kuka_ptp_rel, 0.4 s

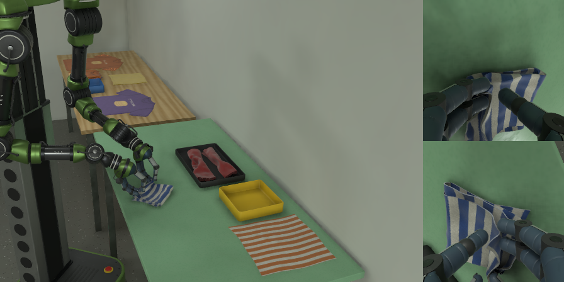R joints -31 -22 106 -37 -22 -130, 430 -41 44, 40 23 -89, -89 -15 -44, 10, tips 0 -15 145, 12 13 146, -12 13 146. L joints -28 -23 106 -42 -20 -127, 438 68 42, 44 -19 -88, 88 -11 47, 9, tips 0 14 146, 12 -13 146, -12 -12 147. Torso joints 755. Base. Camera 1128 -1476 1014, -24 87 -43, 96 28 3

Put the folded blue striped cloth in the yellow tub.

R: PTP_REL {A1 0.17, A2 0.38, A3 0.05, A4 0.99, A5 -0.25, A6 -1.08}
R: GRIP(38.1)
R: SET_thumb({thumb_x 0.0, thumb_y -10.2, thumb_z 0.0})
R: SET_index({index_x 0.0, index_y 11.3, index_z -0.3})
R: SET_middle({middle_x 0.0, middle_y 10.8, middle_z -0.2})
L: PTP_REL {A1 0.28, A2 0.42, A3 0.04, A4 1.45, A5 -0.16, A6 -1.57}
L: GRIP(38.6)
L: SET_thumb({thumb_x 0.0, thumb_y 11.3, thumb_z -0.2})
L: SET_index({index_x 0.0, index_y -11.0, index_z -0.2})
L: SET_middle({middle_x 0.0, middle_y -11.1, middle_z -0.3})
